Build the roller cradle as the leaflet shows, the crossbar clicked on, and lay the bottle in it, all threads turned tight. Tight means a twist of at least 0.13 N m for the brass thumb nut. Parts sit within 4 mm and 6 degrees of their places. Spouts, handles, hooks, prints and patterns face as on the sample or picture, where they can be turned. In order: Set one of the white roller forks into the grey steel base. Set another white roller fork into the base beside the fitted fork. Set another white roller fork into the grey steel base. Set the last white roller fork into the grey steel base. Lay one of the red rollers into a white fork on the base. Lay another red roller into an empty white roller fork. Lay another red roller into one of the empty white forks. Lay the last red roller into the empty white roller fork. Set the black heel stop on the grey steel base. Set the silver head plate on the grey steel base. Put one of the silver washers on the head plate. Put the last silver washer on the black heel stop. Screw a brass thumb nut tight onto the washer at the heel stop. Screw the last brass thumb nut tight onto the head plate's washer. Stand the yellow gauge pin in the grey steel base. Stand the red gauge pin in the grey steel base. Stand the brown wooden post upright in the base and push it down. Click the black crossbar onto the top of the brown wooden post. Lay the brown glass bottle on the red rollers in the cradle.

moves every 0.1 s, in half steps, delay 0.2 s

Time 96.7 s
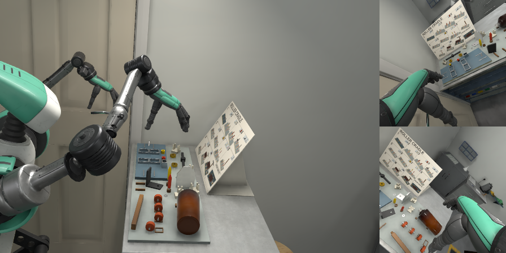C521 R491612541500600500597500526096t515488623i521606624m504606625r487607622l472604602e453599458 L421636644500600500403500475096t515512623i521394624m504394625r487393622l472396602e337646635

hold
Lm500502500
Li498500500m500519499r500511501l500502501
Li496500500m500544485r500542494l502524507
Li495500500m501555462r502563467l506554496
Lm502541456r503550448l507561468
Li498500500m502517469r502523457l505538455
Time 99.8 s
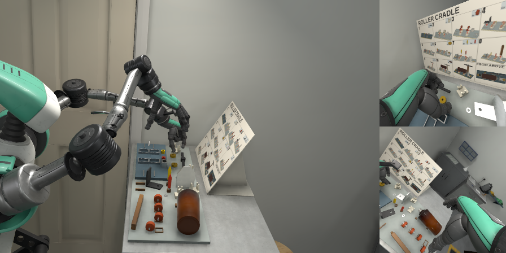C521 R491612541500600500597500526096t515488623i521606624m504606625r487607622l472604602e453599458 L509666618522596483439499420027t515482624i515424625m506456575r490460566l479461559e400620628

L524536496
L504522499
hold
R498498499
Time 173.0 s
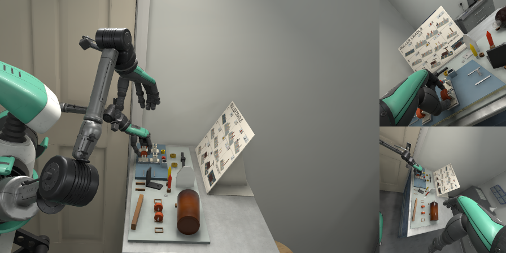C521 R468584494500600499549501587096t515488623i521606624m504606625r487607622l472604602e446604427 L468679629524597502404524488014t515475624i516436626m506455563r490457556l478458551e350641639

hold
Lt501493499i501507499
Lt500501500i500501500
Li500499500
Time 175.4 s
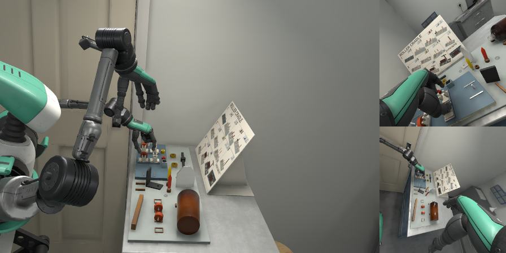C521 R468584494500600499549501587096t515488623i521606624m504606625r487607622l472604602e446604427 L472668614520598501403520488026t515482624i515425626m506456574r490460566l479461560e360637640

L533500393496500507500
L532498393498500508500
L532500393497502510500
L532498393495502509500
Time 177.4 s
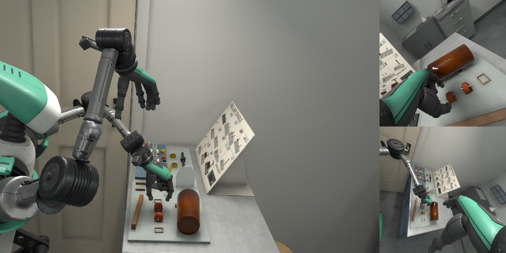C521 R468584494500600499549501587096t515488623i521606624m504606625r487607622l472604602e446604427 L491678543500600493401499489026t515482624i515425626m506456574r490460566l479461560e418625614

L500518500500502500500
L500530500
L500534500
L498530499
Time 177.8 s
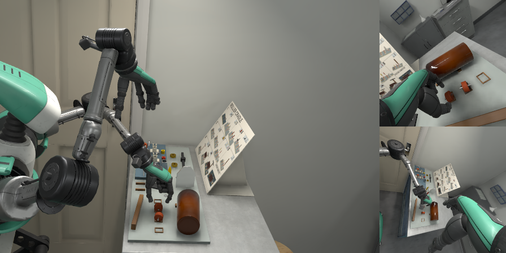C521 R468584494500600499549501587096t515488623i521606624m504606625r487607622l472604602e446604427 L491682543500600493401499490026t515482624i515425626m506456574r490460566l479461560e418627615

L498520499
L500508500
L500502500
hold
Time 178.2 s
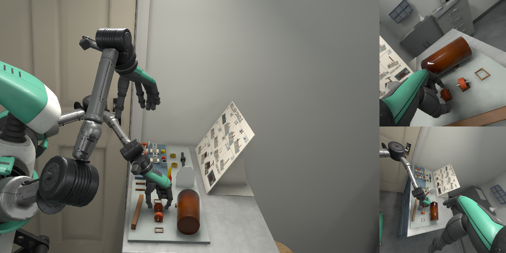C521 R468584494500600499549501587096t515488623i521606624m504606625r487607622l472604602e446604427 L491687543500600493401499490026t515482624i515425626m506456574r490460566l479461560e419629615

hold
Lt500495500i500506500
hold
Lt500495500i500507500
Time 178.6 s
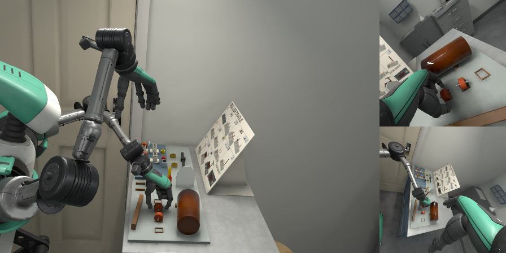C521 R468584494500600499549501587096t515488623i521606624m504606625r487607622l472604602e446604427 L491687543500600493401499490025t515481624i515426626m506456574r490460566l479461560e419629615

Lt500496500i500507499
Lt500496500i500507500
Lt500496500i500506500
Lt500497499i500503499
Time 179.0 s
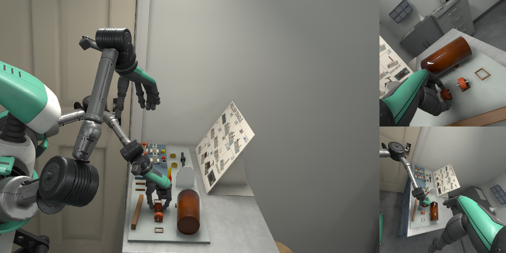C521 R468584494500600499549501587096t515488623i521606624m504606625r487607622l472604602e446604427 L491687543500600493401499490016t515475625i515434626m506456574r490460566l479461560e419629615

Lt501493498i501507497m500500498r500500498l500499498
Lt501488497i502512496m500500497r500500497l500500497
Lt501487497m500500497r500500497
Li502512497m500500497r500500497l501500497
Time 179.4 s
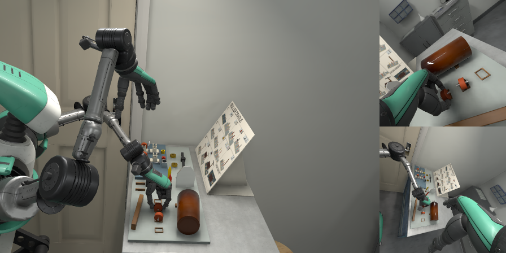C521 R468584494500600499549501587096t515488623i521606624m504606625r487607622l472604602e446604427 L491687543500600493401499490014t515475624i515435625m507456572r490460565l479461558e419629615

Lt501487497m500500497r500500497
Lm500500497r500500497l501499498
Lm500500497r500500497l500500498
hold
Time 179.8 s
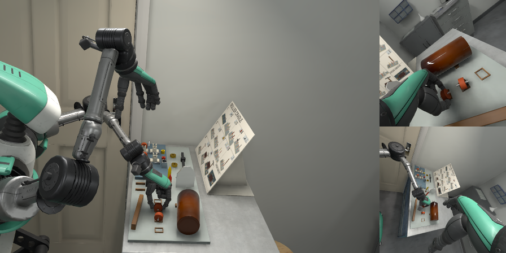C521 R468584494500600499549501587096t515488623i521606624m504606625r487607622l472604602e446604427 L491687543500600493401499490014t515474624i516435625m507456569r490460561l479460555e419629615

L500494500m500500497r500499497l500500498
L500482500
L499460504m500500497l500499498
L498434508r499499499e489470503
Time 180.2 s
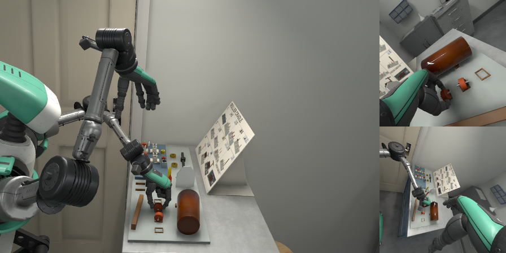C521 R468584494500600499549501587096t515488623i521606624m504606625r487607622l472604602e446604427 L491685543500600493401499490014t515474624i516435625m507456565r491459558l479460553e419629615

L497422526499500502500e478466513
L494422552501500504500e466472524
L488442580500500506500m500499499r500499499l500499499e455488537
L488466598502500509500e449498542
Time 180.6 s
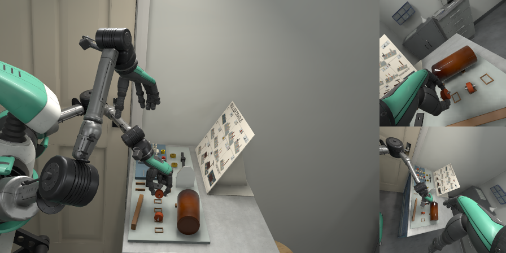C521 R468584494500600499549501587096t515488623i521606624m504606625r487607622l472604602e446604427 L490671548499600493401498490014t515474624i516435625m507456563r490459557l479459551e414623618

L484486610501500511500e444510545
L486496612501500511500e443512542
L486498612502498509500
L484500612504498509500
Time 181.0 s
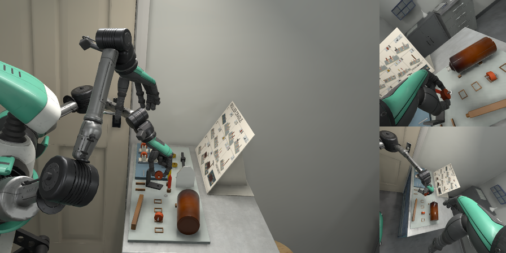C521 R468584495500600499549501587096t515488623i521606624m504606625r487607622l472604602e446604427 L488666570493600494401492490014t515474624i516435625m507455563r490458556l478458551e403624627

L484500612504500509500
L486500612501500511500
L486498612501500511500e462506517
L485498614502500509500e470502512
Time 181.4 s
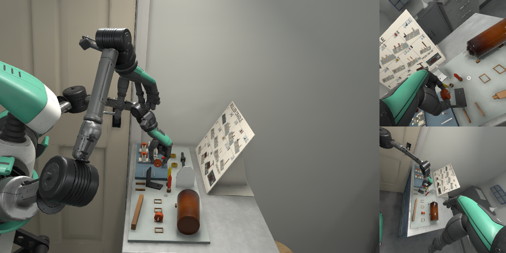C521 R468584494500600499549501587096t515488623i521606624m504606625r487607622l472604602e446604427 L485666594486599496402486489014t515474624i516435625m507455563r490458556l478458551e393628633

L484498612504500509500e470502510
L484502612504500509500
L487508600502500509500
L487524584502498507500
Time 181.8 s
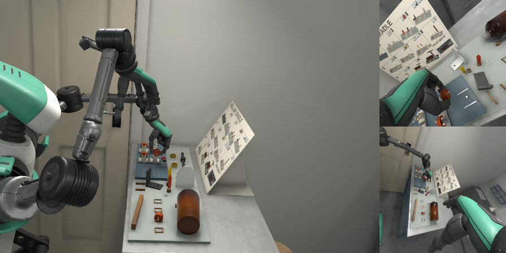C521 R468584494500600499549501587096t515488623i521606624m504606625r487607622l472604602e446604427 L482666618480598497403479490014t515474624i516435625m507455563r490458556l478458551e387628636

L491532556503500505500
L497532526501500502500
L498522506
hold
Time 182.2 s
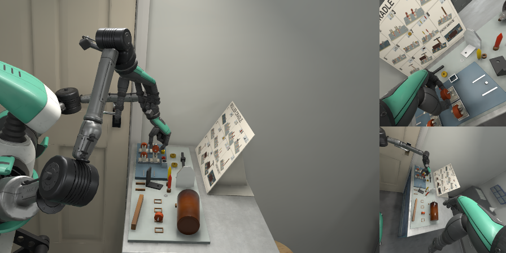C521 R468584495500600499549501587096t515488623i521606624m504606625r487607622l472604602e446604427 L481672630476597498404476489014t515474624i516435625m507455563r490458556l478458551e386631636

hold
hold
hold
L500500500
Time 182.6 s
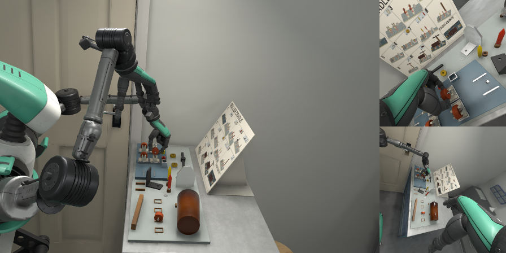C521 R468584494500600499549501587096t515488623i521606624m504606625r487607622l472604602e446604427 L481673630476597498404476489014t515474624i516435625m507455563r490458556l478458551e386631637

hold
hold
L502508501
L502516501
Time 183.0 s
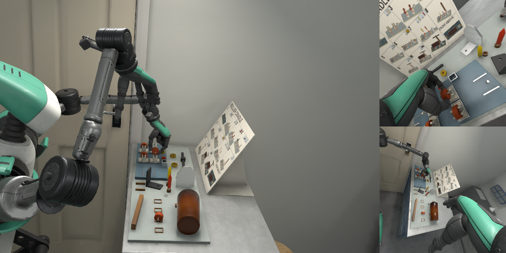C521 R468584494500600499549501587096t515488623i521606624m504606625r487607622l472604602e446604427 L481673630476597498404476489014t515474624i516435625m507455563r490458556l478458551e386631637

L502518501t502488497i501512496r500499500
L500516500
L498518499
L499518498
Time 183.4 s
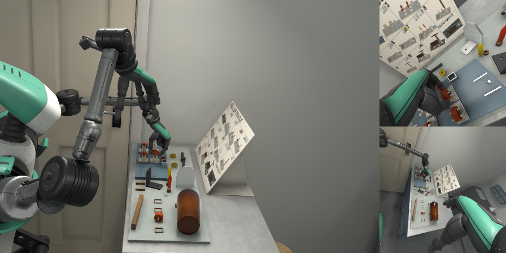C521 R468584494500600499549501587096t515488623i521606624m504606625r487607622l472604602e446604427 L481677631476597498404476489014t516474624i515436625m507455563r490457556l478458551e386633637

L501510498
hold
L500500500
hold
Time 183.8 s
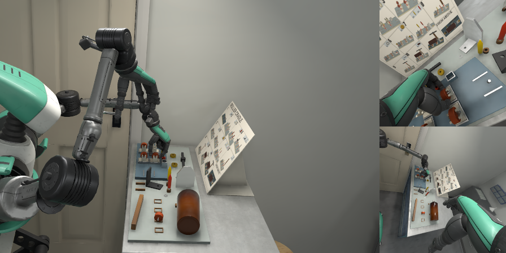C521 R468584494500600499549501587096t515488623i521606624m504606625r487607622l472604602e446604427 L481679630476597498404476489014t516474624i515436625m507455563r490457556l478458551e386633637

hold
Lt501493499i501506499
Lt499500500i500501500
Lt500501500i500499500
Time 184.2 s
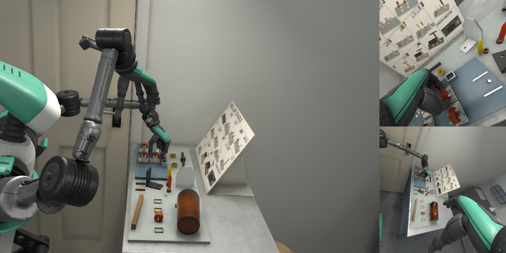C521 R468584494500600499549501587096t515488623i521606624m504606625r487607622l472604602e446604427 L481679630476597498404476489014t516474624i515436625m507455563r490457556l478458551e386633637

Lt500502500i500499500
Lt500502500i500498500
Lt500502500i500497500
Lt500506500i500492500m500501504r500502503l500501503
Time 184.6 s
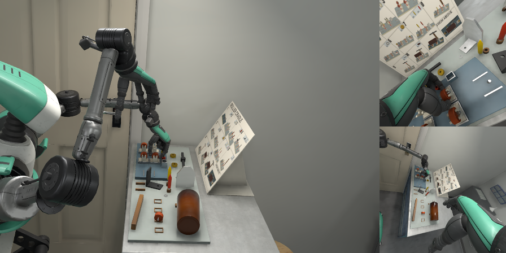C521 R468584494500600499549501587096t515488623i521606624m504606625r487607622l472604602e446604427 L481679630476597498404476489018t516477624i515434625m507455563r490457556l478458551e386633637

Lt500504500m500502507r500503504
Li500495500m500502507r500502506l501502506
Li500498500m500500506r500500504l501501503
Li500499500m500500505r500500503
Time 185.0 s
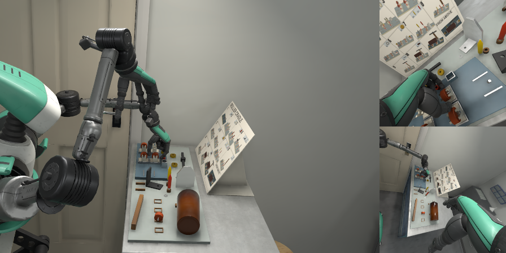C521 R468584494500600499549501587096t515488623i521606624m504606625r487607622l472604602e446604427 L481679630476597498404476489025t516481624i515426625m507457569r490460560l478460554e386633637

Lr500500502l500500502
Lr500500502
Lr500500502
Lr500500502l500500502
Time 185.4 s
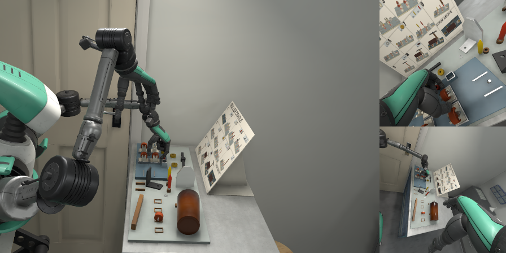C521 R468584494500600499549501587096t515488623i521606624m504606625r487607622l472604602e446604427 L481679630476597498404476489026t515482624i515425625m507457574r490460564l478461557e386633637

hold
L500494500
L500482500
L499462496
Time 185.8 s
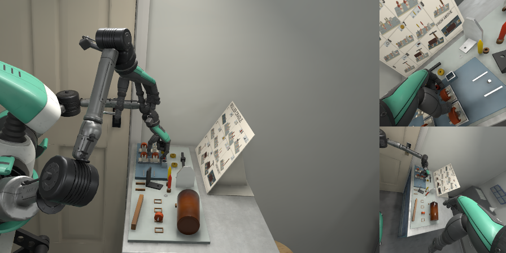C521 R468584494500600499549501587096t515488623i521606624m504606625r487607622l472604602e446604427 L481679631476597498404476489026t515482624i515425625m507457574r490460566l478461559e386633637

L501440488501500498500e503478497
L505434466e506470493
L510442434501504496500e510476492
L511460408504506495500
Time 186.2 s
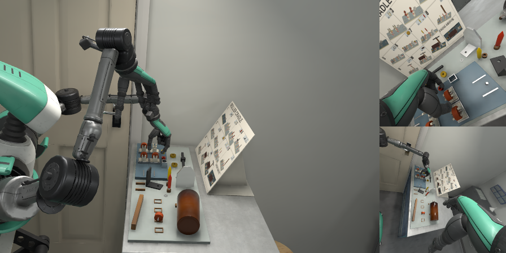C521 R468584495500600499549501587096t515488623i521606624m504606625r487607622l472604602e446604427 L481669627477597498403477489026t516482624i515425625m507457574r490460566l478461559e387629636

L512482395504506493500
L513494392502506492500
L514500390500506494500
L514500390500508494500e536484483
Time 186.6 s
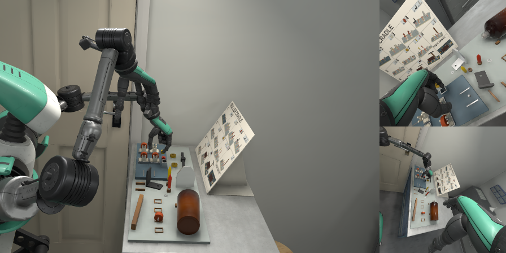C521 R468584494500600499549501587096t515488623i521606624m504606625r487607622l472604602e446604427 L484664607482598501402482492026t516482624i515425625m507457574r490460566l478461559e391627634

L514500390502508492500e537482479
L514500390502506492500e542480476
L514500390502506492500
L514500390502506492500
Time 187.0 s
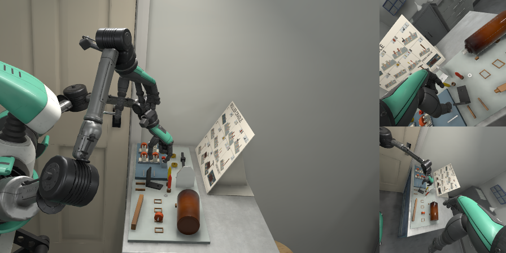C521 R468584494500600499549501587096t515488623i521606624m504606625r487607622l472604602e446604427 L486664584487599503401487497026t516482624i515425625m507457574r490460566l478461559e399624629

L514498390500508492500
L514500390500508492500
L514500390500506492500e553482450
L513500392500506492500e553480444
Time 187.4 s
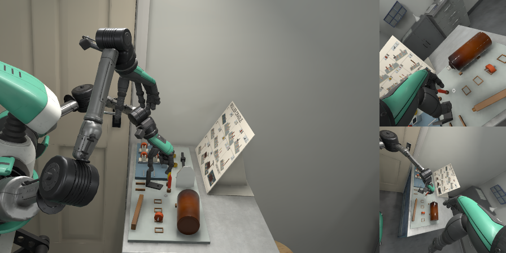C521 R468584494500600499549501587096t515488623i521606624m504606625r487607622l472604602e446604427 L489664561492600505400492502026t516482624i515425625m507457574r490460566l478461559e410621621

L513500392502506492500e552482440
L511514399502506494500e549498441
L511528414500506494500e541504449
L507544438500504494500e531512463
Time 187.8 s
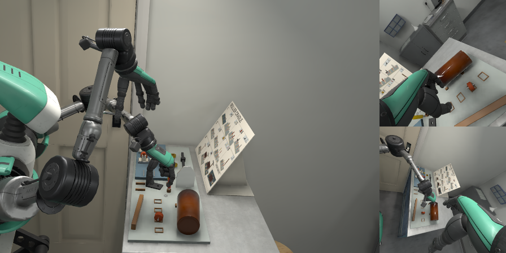C521 R468584494500600499549501587096t515488623i521606624m504606625r487607622l472604602e446604427 L491665538497600506400497506026t516482624i515425625m507457574r490460566l478461559e420618608

L504554462e521516477
L501552482499502498500
L500540494
L498528499
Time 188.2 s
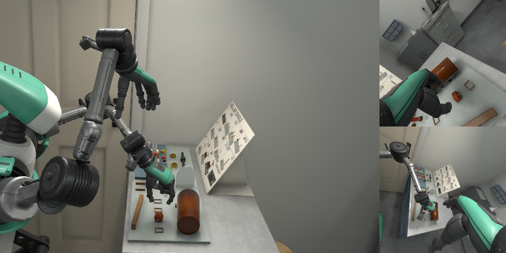C521 R468584494500600499549501587096t515488623i521606624m504606625r487607622l472604602e446603427 L492675529500600506400500508026t516482624i515425625m507457574r490460566l478461559e425621602

L500510500500500500500
hold
hold
hold
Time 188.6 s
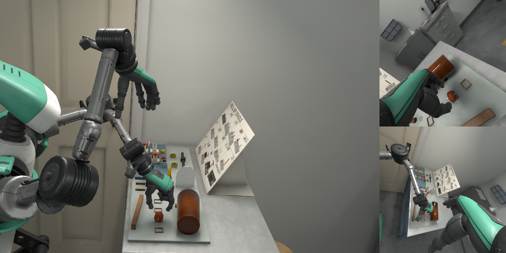C521 R469584494500600499549501587096t515488623i521606624m504606625r487607622l472604602e446604426 L492679528500600506400500509026t516482624i515425625m507457574r490460566l478461559e426623602

hold
hold
L500508500
L501518498
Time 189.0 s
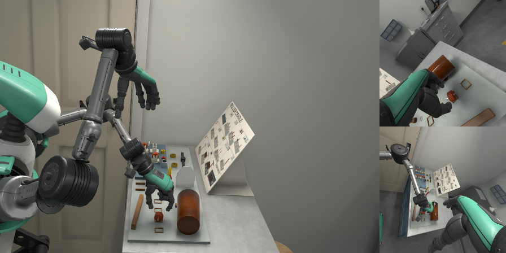C521 R468584494500600499549501587096t515488623i521606624m504606625r487607622l472604602e446604426 L492678528500600506400500509026t516482624i515425625m507457574r490460566l478461559e426623602

L501530498
L500534500
L498530499
L498520499
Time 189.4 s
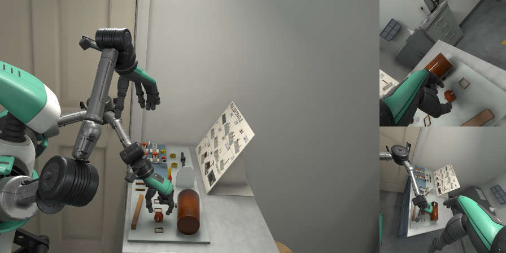C521 R468584494500600499549501587096t515488623i521606624m504606625r487607622l472604602e446604426 L492684528500600506400500509026t516482624i515425625m507457574r490460566l478461559e427625602

hold
hold
hold
hold
